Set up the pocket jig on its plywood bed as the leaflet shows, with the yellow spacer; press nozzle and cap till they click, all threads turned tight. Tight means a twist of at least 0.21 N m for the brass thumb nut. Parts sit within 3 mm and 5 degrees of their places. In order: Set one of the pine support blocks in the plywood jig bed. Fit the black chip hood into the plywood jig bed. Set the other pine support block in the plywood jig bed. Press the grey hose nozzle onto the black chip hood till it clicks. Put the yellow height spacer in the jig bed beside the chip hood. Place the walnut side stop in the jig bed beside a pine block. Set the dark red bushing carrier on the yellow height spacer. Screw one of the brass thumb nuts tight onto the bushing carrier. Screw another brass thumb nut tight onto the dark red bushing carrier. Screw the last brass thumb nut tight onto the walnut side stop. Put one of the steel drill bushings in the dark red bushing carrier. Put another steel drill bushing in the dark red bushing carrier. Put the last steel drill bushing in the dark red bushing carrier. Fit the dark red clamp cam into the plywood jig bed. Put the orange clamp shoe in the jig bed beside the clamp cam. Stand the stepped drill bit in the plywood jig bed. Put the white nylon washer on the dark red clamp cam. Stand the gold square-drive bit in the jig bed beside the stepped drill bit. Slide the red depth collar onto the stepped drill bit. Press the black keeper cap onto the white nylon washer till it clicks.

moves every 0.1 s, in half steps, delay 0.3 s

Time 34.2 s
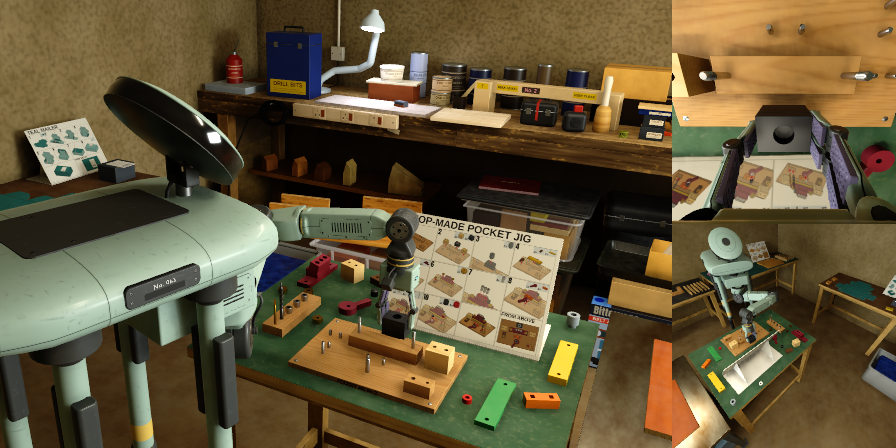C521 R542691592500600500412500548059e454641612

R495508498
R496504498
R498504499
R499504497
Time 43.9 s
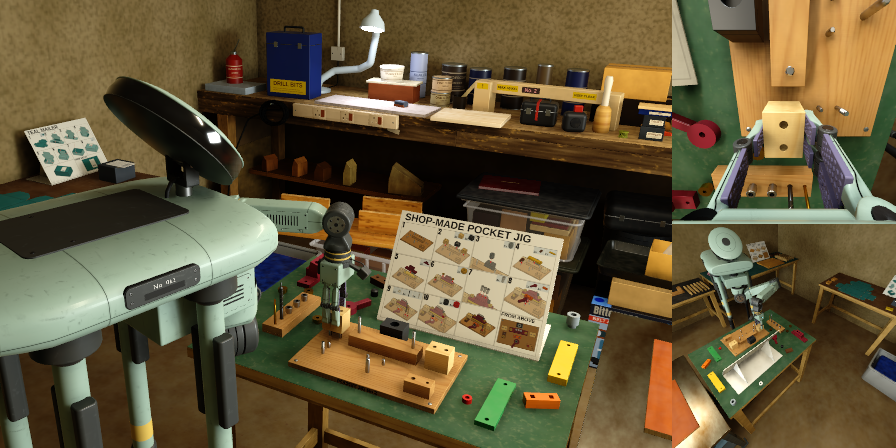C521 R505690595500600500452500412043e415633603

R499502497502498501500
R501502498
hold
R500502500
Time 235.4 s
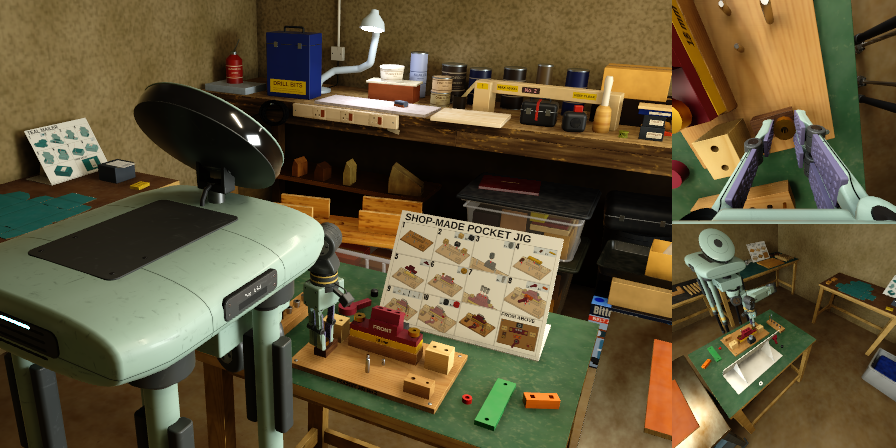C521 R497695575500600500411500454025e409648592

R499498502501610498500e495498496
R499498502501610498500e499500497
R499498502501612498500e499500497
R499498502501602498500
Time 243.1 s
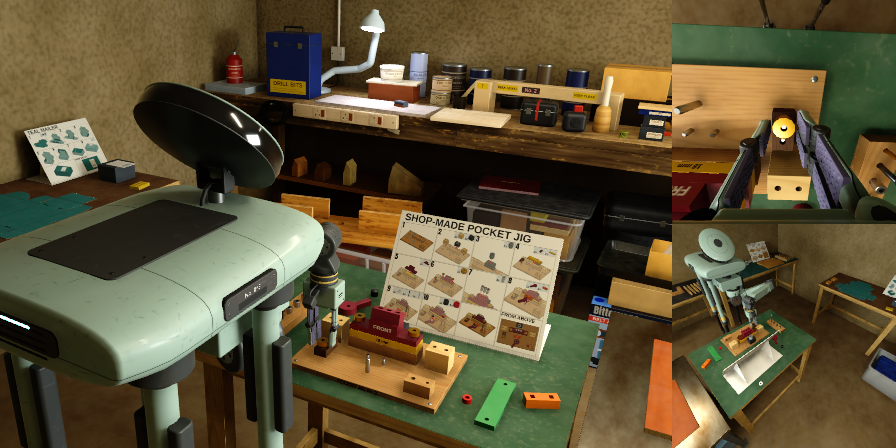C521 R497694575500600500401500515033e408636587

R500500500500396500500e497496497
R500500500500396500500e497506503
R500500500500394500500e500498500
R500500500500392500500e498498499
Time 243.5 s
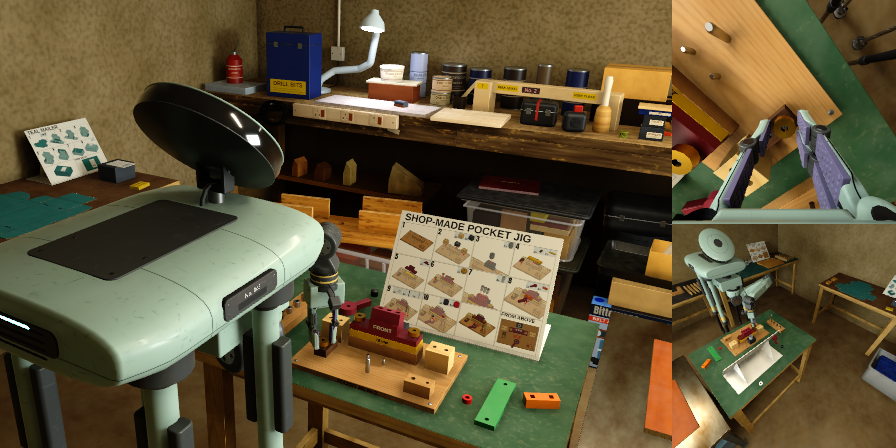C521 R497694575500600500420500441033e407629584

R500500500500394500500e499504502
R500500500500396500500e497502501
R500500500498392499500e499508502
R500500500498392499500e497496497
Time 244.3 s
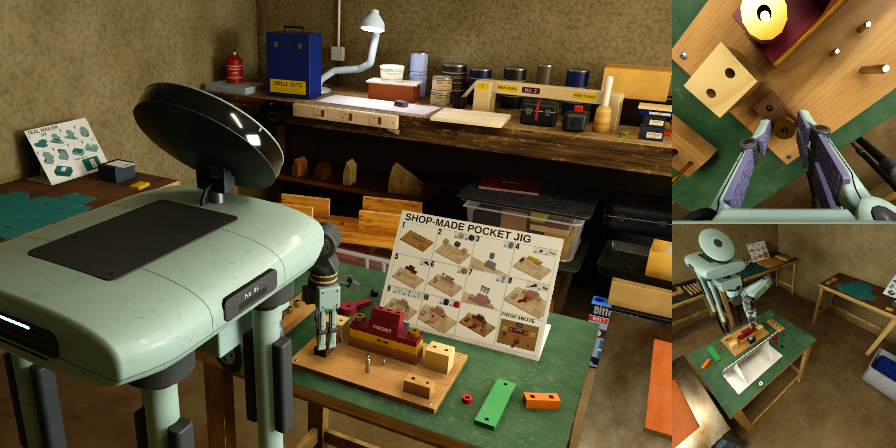C521 R497694576501600500552499415033e407629584

R500500500500394500500e501498498
R500500500500396500500e501506503
R500500500498394499500e498502499
R500500500498394499500e499496497
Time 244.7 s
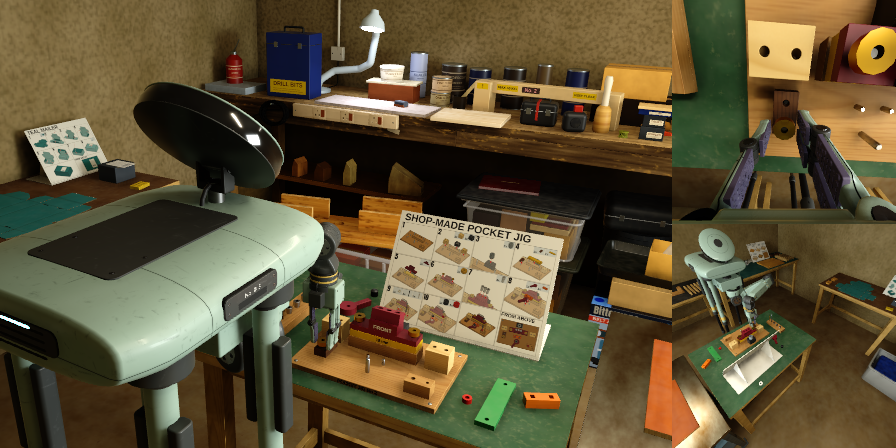C521 R497694575500600500599500486033e407629584

R500500500500394500500e501494498
R500500500500394500500
R500500500500404500485
R500500500500440500500
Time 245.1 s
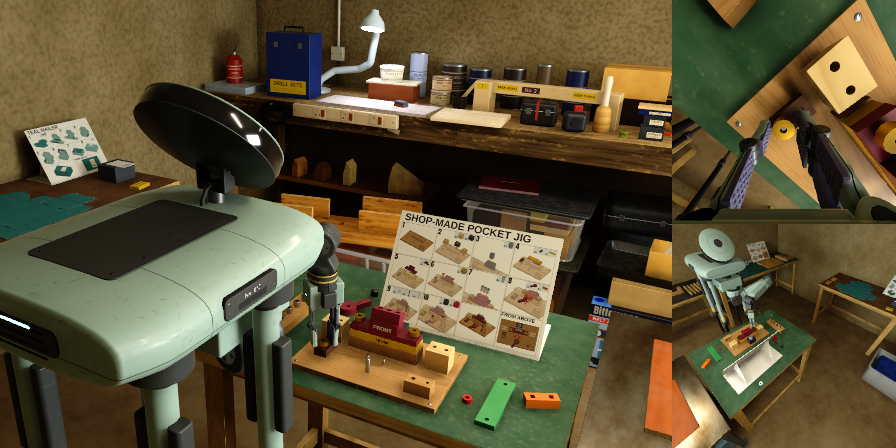C521 R497694575501600500579499562033e407629584

R500500500498488499500
R502500501500546500500e497532516
R502498501500590500500
R501498503500608500500
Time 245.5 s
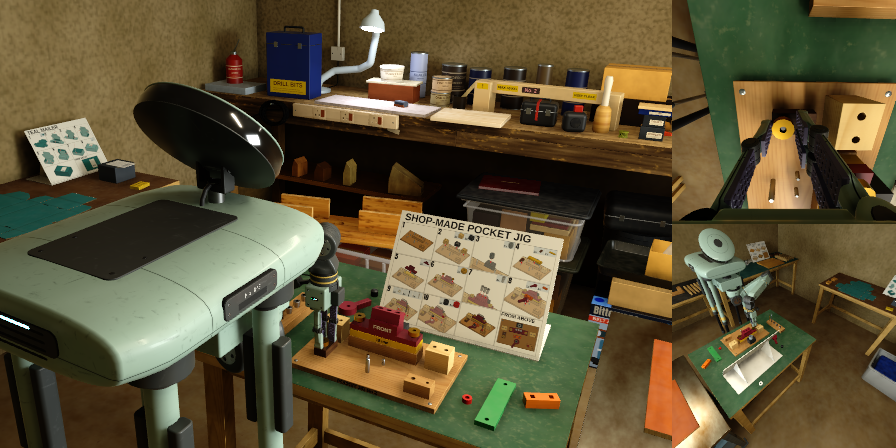C521 R497695575500600500545500589027e407623581

R501498503501612498490
R501498503501612498500
R501498503503614499500e507560525
R501498503503614499500
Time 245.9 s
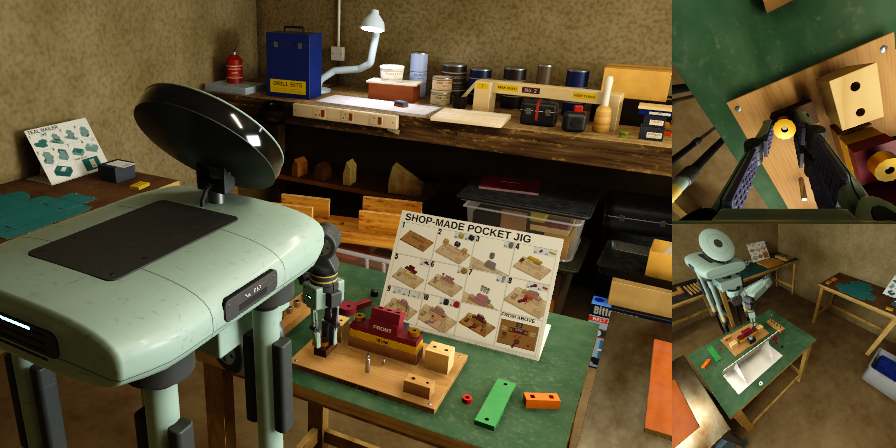C521 R497695575500600500593500537025e407634586

R502498501501612498500
R502498501501612498500
R502498501501612498500e500518504
R502498501501612498500e498504499
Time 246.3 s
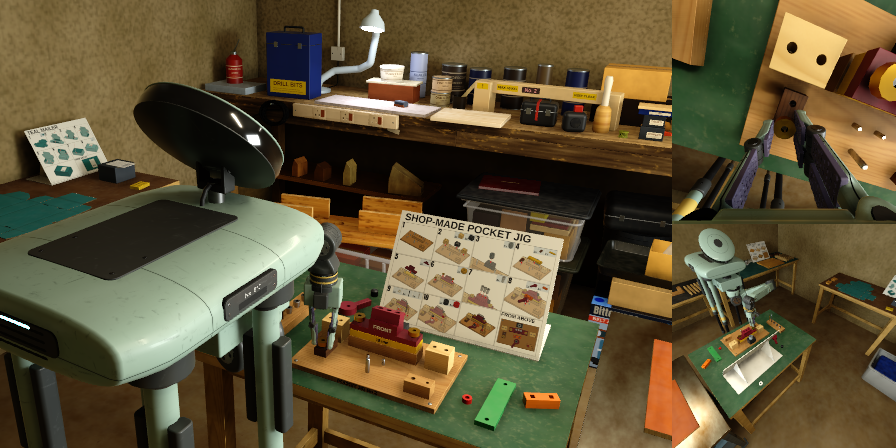C521 R497695575500600500594500465025e409645591

R502498501501612498500e499498497
R502498501500610500500e504500502
R502498501500610500500e502498501
R500498500500612500500e499506502
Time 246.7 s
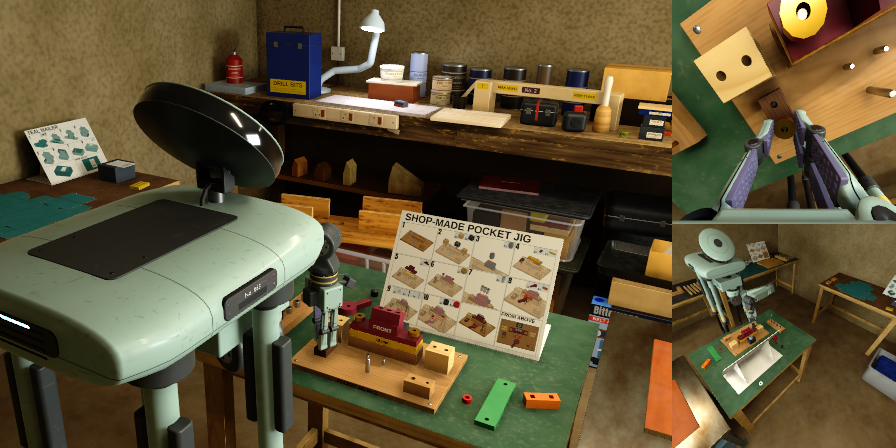C521 R497695575500600500527500404025e409648592

R497498501500614500500e496500498
R499498502502616501500e499502502
R498498504502616501500e498496499
R498500504503618499490e501502498
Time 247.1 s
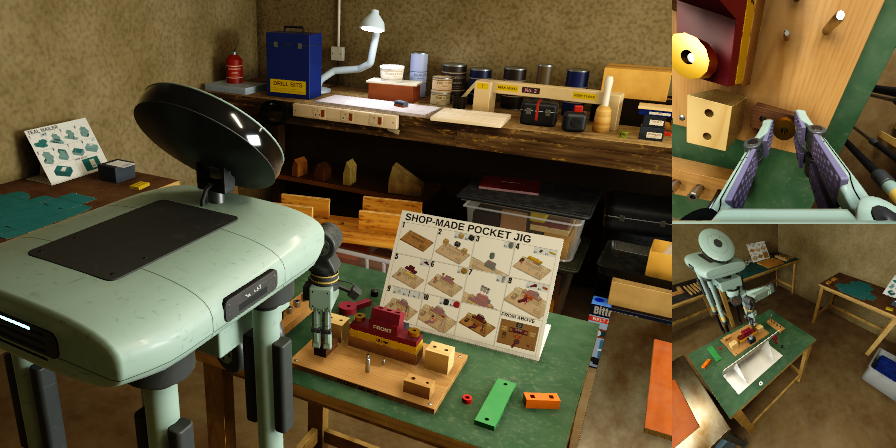C521 R497695575501600500449500414025e409648592

R500500500503614499490e496500498
R499500502502614501490e504502502
R500500504502614501500e500496500
R499500502500616500500e500502500
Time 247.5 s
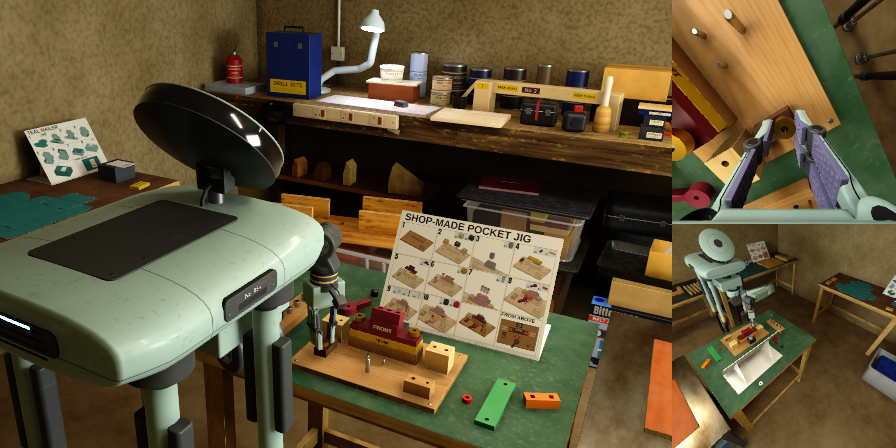C521 R497694575501600500405501469026e409648591

R499500502502606501500e496494498
R501500503502570501500
hold
hold
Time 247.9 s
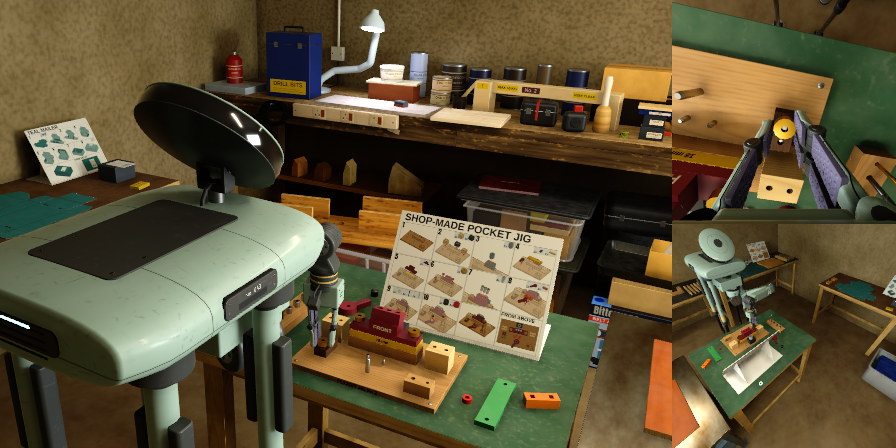C521 R497694575500600500417501556026e409648591

R501500503
R501500503501504498510
R501500503501504498506
hold
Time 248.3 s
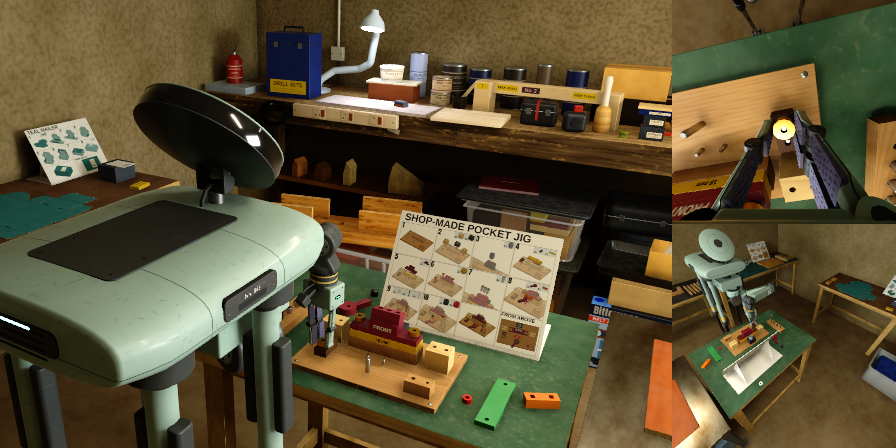C521 R497694575500600500424500564026e409647592

hold
R500496500
R500478500
R500458504
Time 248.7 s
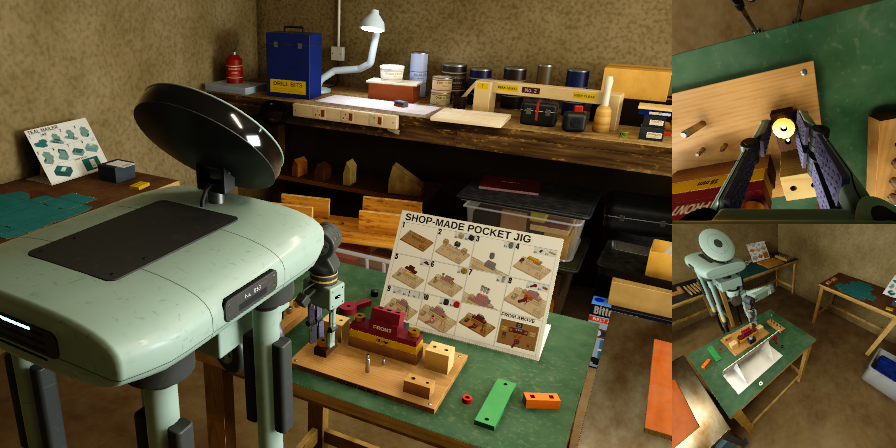C521 R497694575501600500425501566032e409648591

R499446528500492500497e495446482
R498448558500484500497e488434473
R497466582500480500497e491460481
R496484594500480500500e498490495
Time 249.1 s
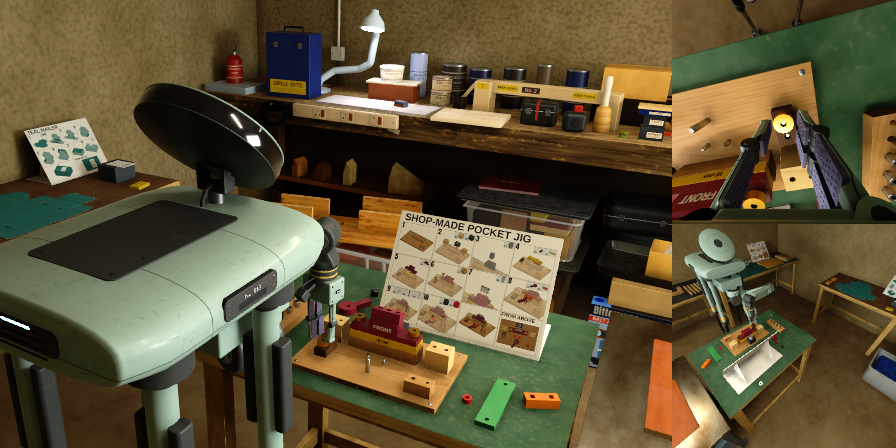C521 R497688576501600500424501565032e408642590

R496496599500480500500e501504503
R493500600500480500500e505504504
R484502596502480501500
R470502592502480501500
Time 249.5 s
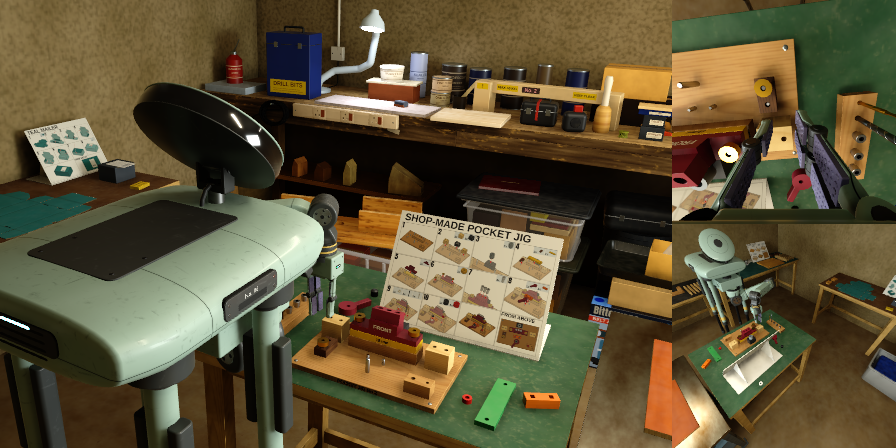C521 R496682594501600500416501554029e407637588

R446502577502482501500
R427506557502482501500e457494464
R419520534502480501500e446482448
R426534513502480501500e450492450
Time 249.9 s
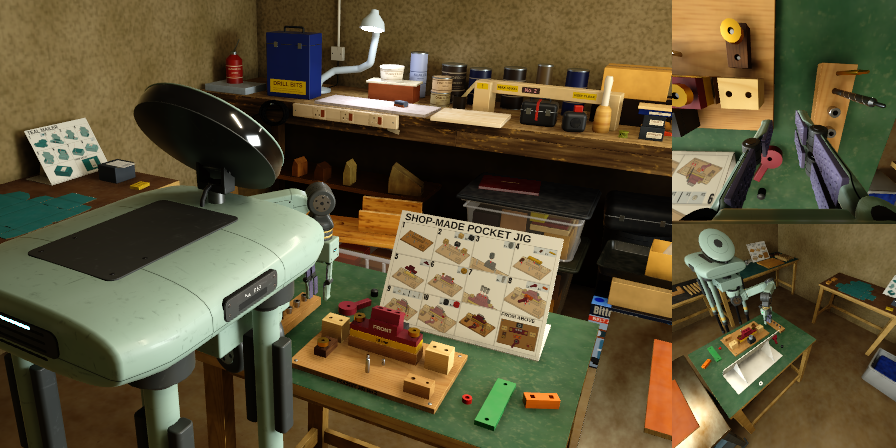C521 R491682614500600499409501541029e406639587

R452542500502484501500e463512466
R478540495500488500500
R495524496
R499508497
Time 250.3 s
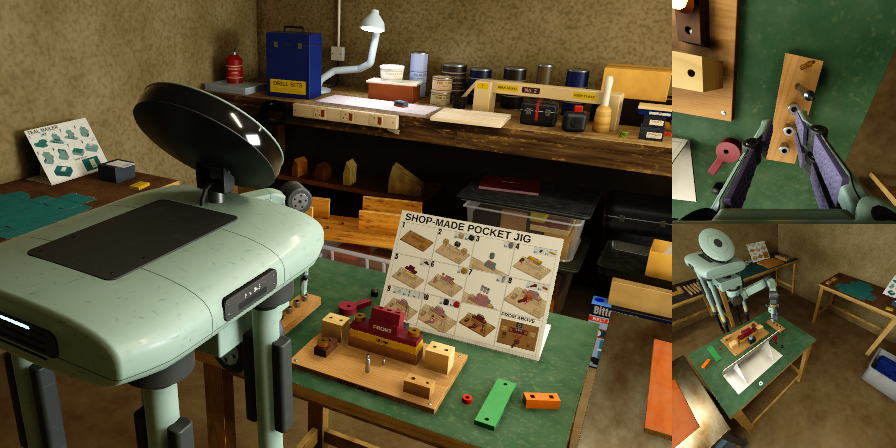C521 R475688620500600500404500526029e396638577

hold
hold
R501514498
R502526495502500501500
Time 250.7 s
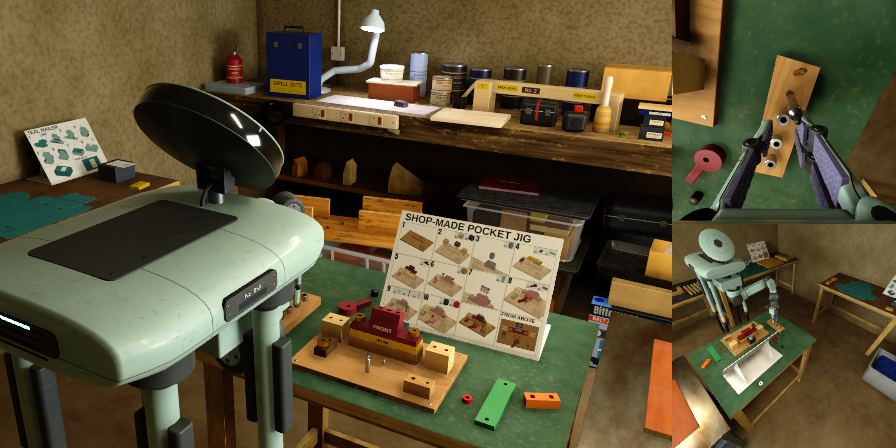C521 R474691619500600500403500524029e395640577

R502526496
R501518498
R500510500
hold
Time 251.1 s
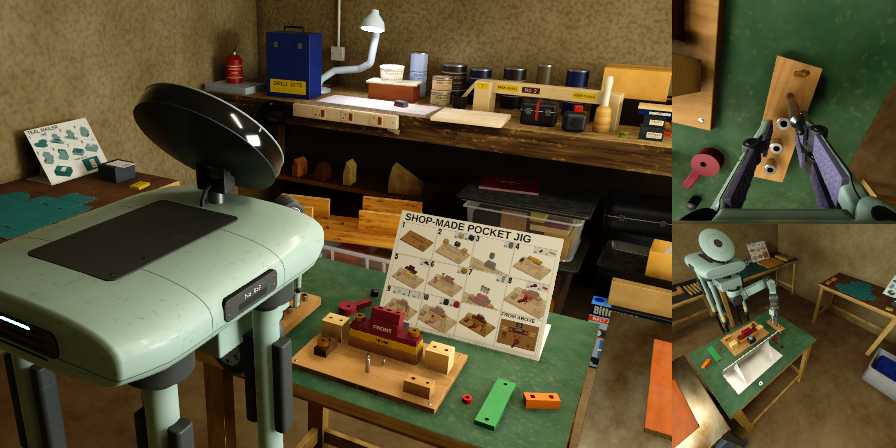C521 R474696619500600500403500524029e394641577

hold
R500500500500500500471
hold
hold
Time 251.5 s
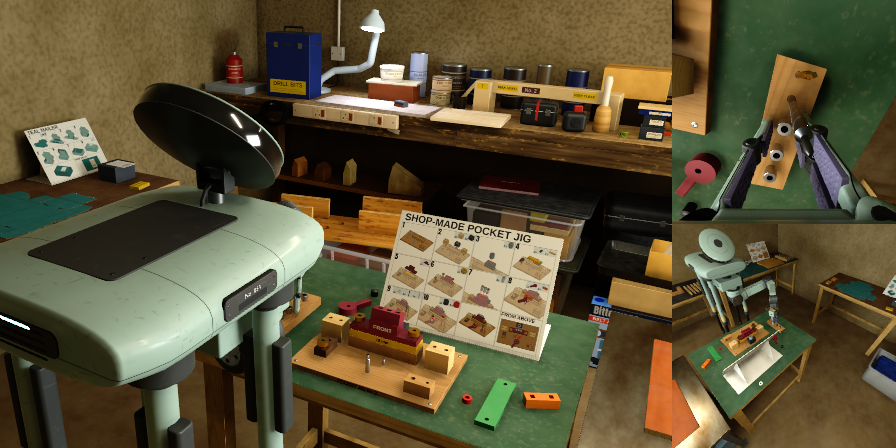C521 R474697619500600500403500524029e394642577

hold
hold
hold
hold
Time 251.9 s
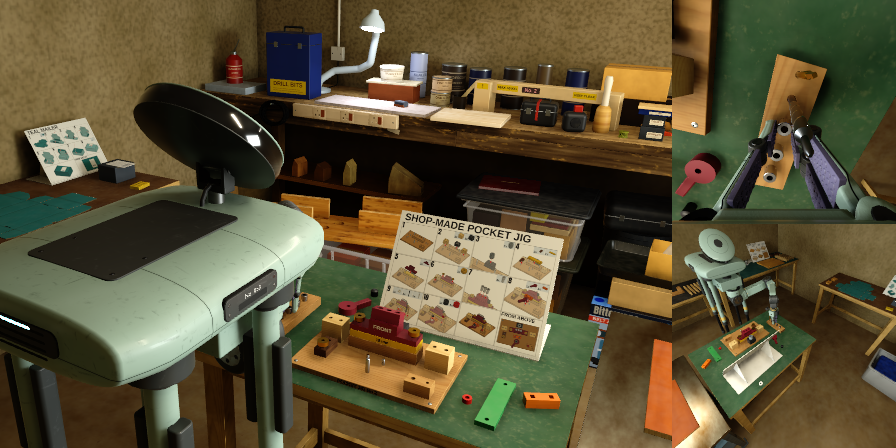C521 R474697619500600500403500524017e394642577

hold
R500498500
R500486500
R500472500
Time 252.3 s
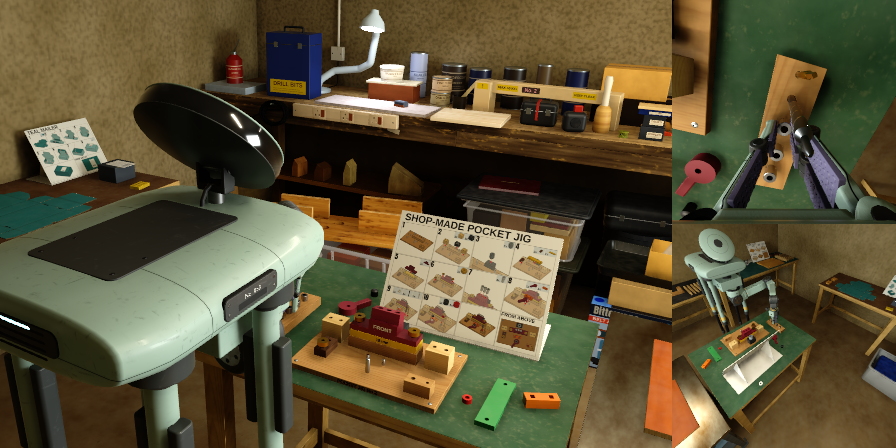C521 R474697619500600500403500524016e394642577

R504462502
R511460505497500501500
R538458513495500502500
R568456519492500503500
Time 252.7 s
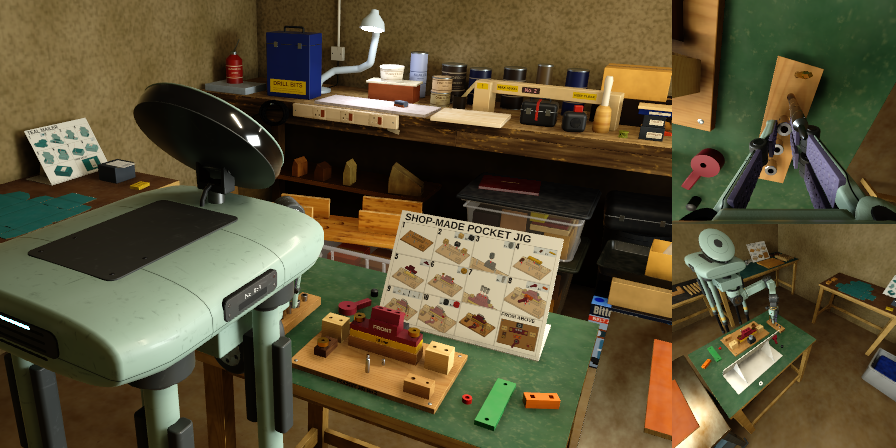C521 R475691619500600500403500524016e395640577

R590456520491500505500
R596462510493500506500
R595462487493500506500
R591462463491500505500
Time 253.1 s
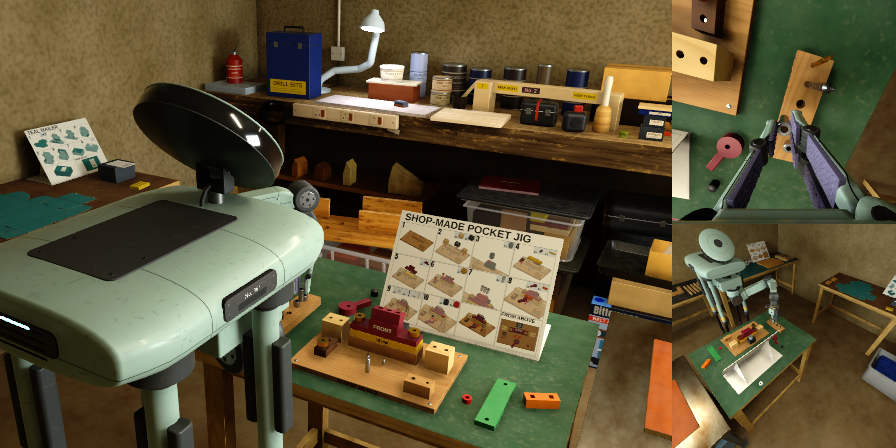C521 R490681623497600494403498524016e408634587

R582464442492500503500e567468521
R575466430492500503500e562468514
R570466426490498502500e559472511
R571466424489498504500
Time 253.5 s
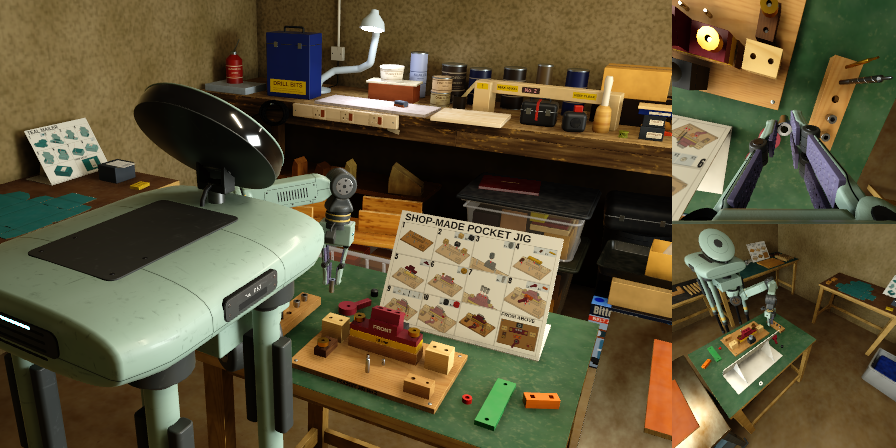C521 R507674615493599489403496524016e426627595

R571464424489500504500
R568468425489500504500
R564474430492500503500
R555484441492500503500e558498508
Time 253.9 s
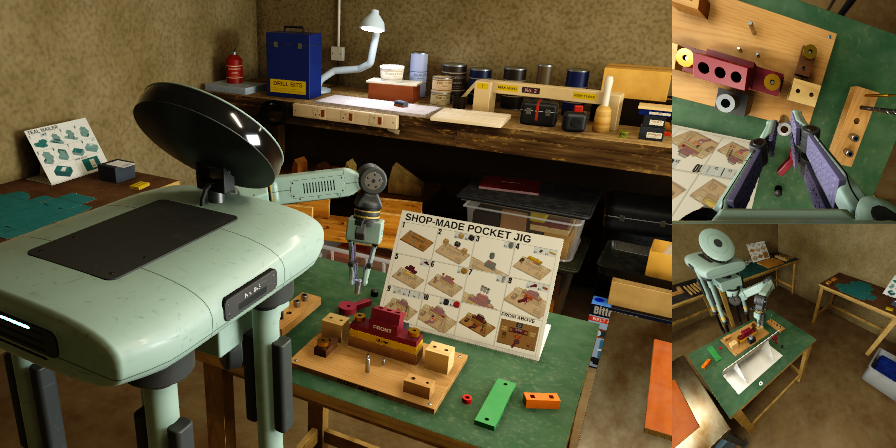C521 R522667599490598482403494524016e440621597

R528504462e532524516
R505522485e504530515
R495520498
hold
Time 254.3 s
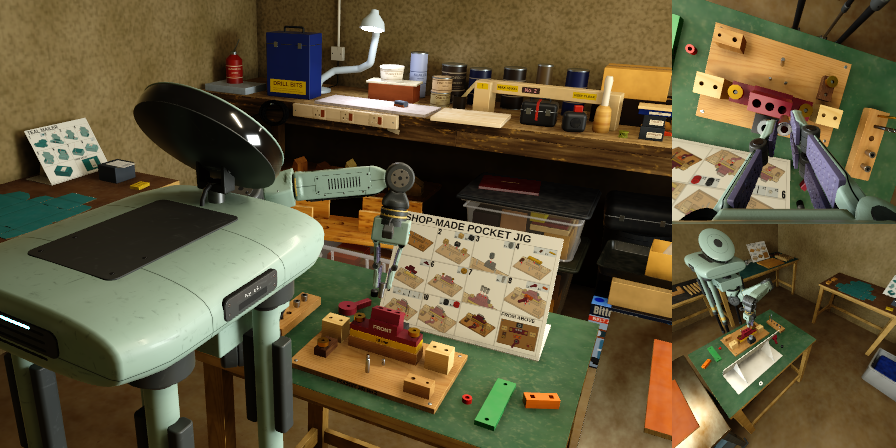C521 R533664587488597477403493524016e452621599

hold
hold
R498504499
R497506497
R497508497
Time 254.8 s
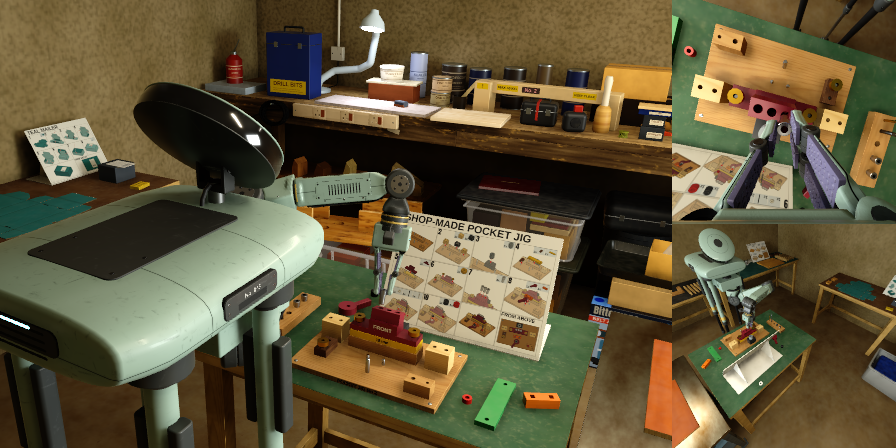C521 R532666586488597477403494524016e451623600

R498506499502500501500
hold
R500502500
hold
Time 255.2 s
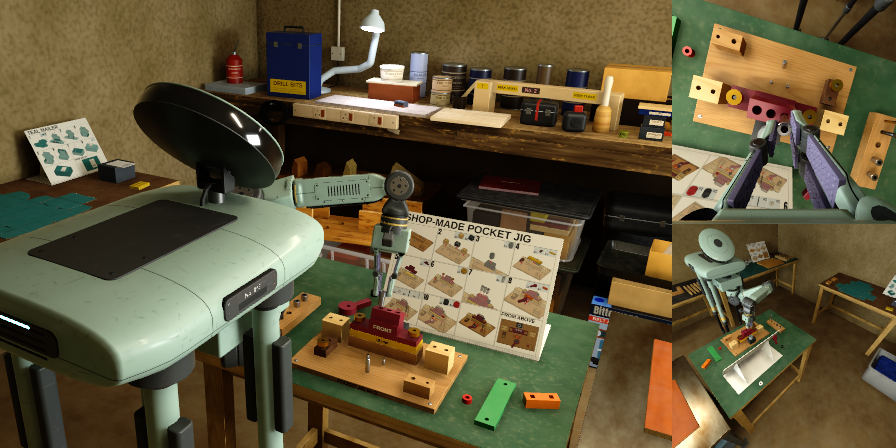C521 R532668586488597478403493524016e450623600

R498504499
R499504497
R499506497
R500506500
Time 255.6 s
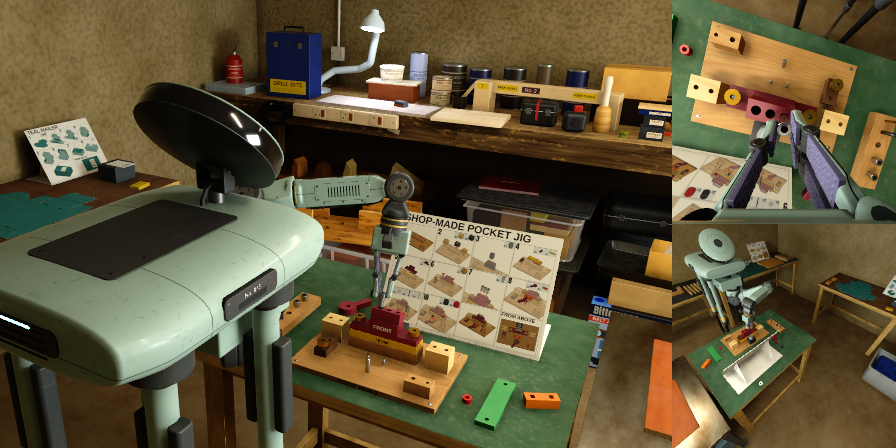C521 R532668586487597478403493524016e450624600

R498506499
hold
R500502500
hold
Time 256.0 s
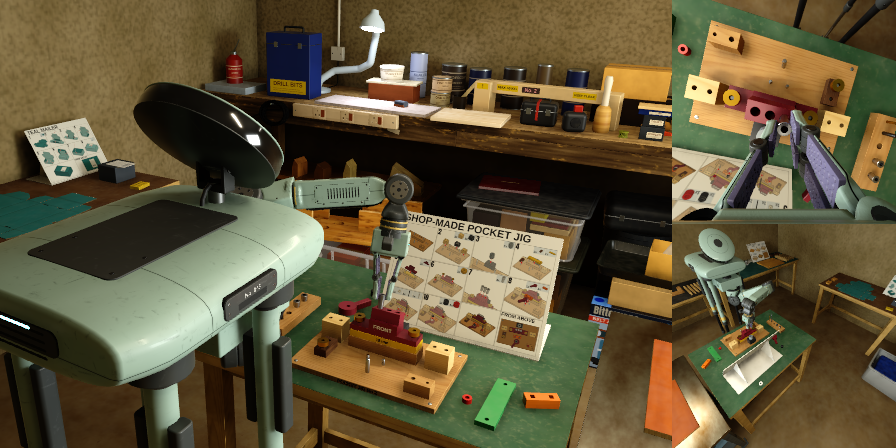C521 R532669586487597478403493524016e450624600

hold
R499508497
R498518495
R498522495
R497520497
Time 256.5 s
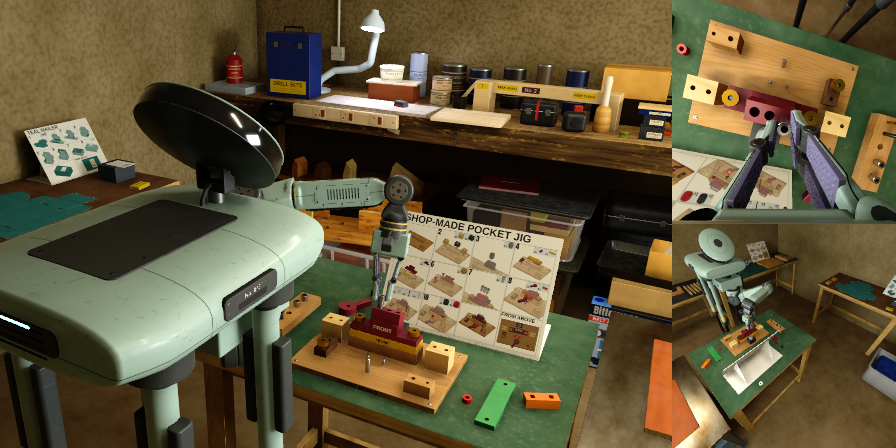C521 R532670585487597478403493524016e450625601

hold
R500502500
hold
hold
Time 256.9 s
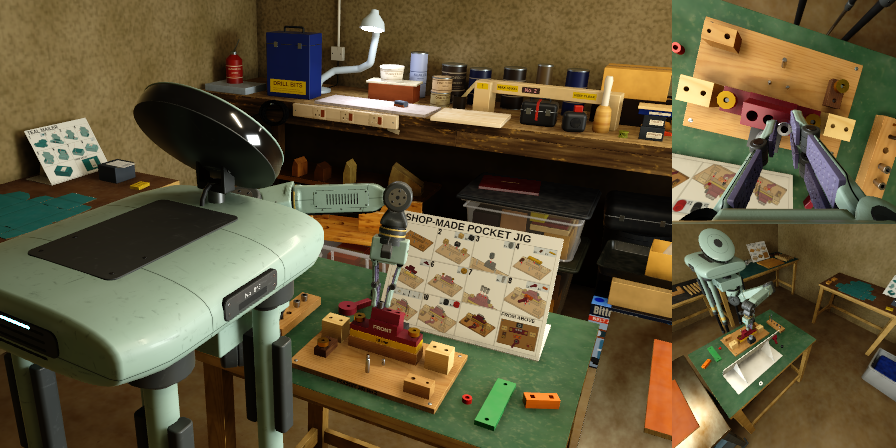C521 R531674584488597478403493524016e449626601

R500500500500500500510
R500500500500500500507
hold
hold
R501490503
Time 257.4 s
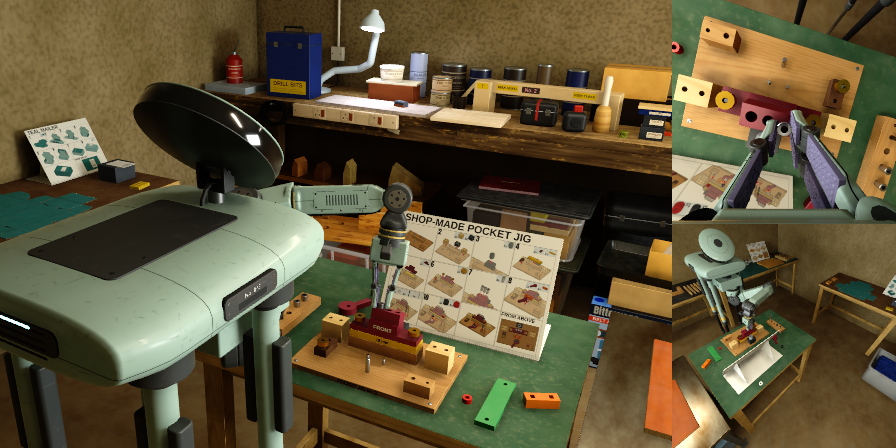C521 R531674584487597478403493524023e449626601

R504468506
R489460519503496499506
R461474538505490498500
R436492555509484500500e433492483
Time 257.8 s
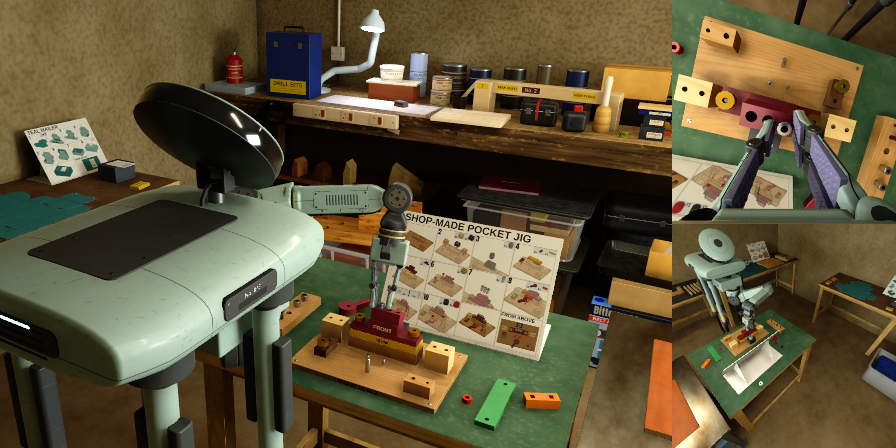C521 R531673585487597478403493524023e450625601

R425504561509482500500e422496479
R422510562509482500500
R420512563511482500500
R422512562512482499500
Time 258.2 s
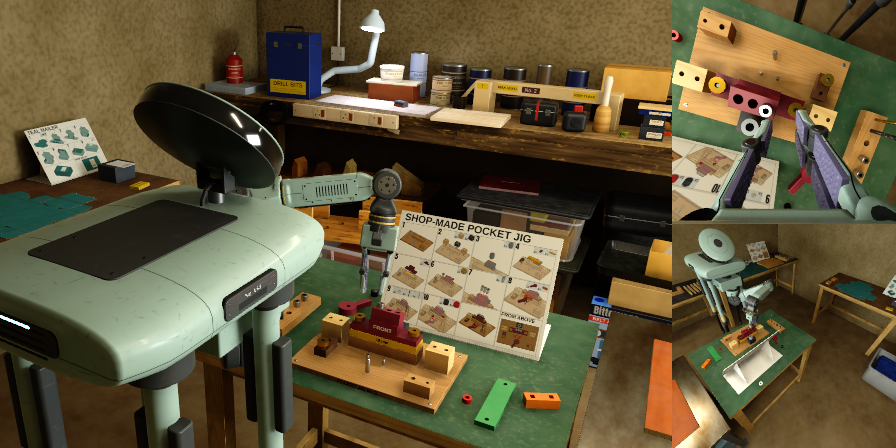C521 R520668595491598482401493514030e437624598

R422512562510480498500
R422512562510480498500
R423512560509482500500e441508470
R423520560509482500500e444510469
